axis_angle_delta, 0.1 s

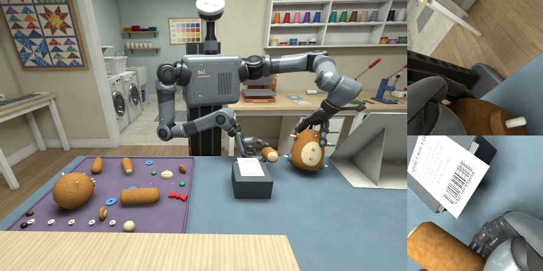R 445 112 67, 44 89 -15, 26 -29 -92, 43, tips 16 17 124, 26 77 125, 6 77 124, -14 43 57. L 489 291 113, 29 -32 -90, 95 -3 31, 95, tips 12 9 123, 29 -101 124, 6 -105 125, -17 -99 121. Base. Camera 1068 -290 469, -88 21 -42, 24 97 -2

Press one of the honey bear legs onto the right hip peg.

right position: 0.8 1.7 0.0; rotation: 0.03 -0.77 -0.64 2.3; gripper: 2.8; thumb: 0.9 4.9 -2.1; index: -0.2 -2.6 -0.7; middle: 0.0 -2.5 -0.9; ring: 0.0 0.0 0.0
left position: 0.1 -0.2 -1.5; rotation: -0.14 0.97 -0.20 0.7; gripper: 8.1; thumb: 0.6 -5.8 -0.3; index: -0.2 3.2 0.2; middle: 0.0 2.0 0.0; ring: 0.0 0.6 0.1
base: 0.0 0.0 0.0
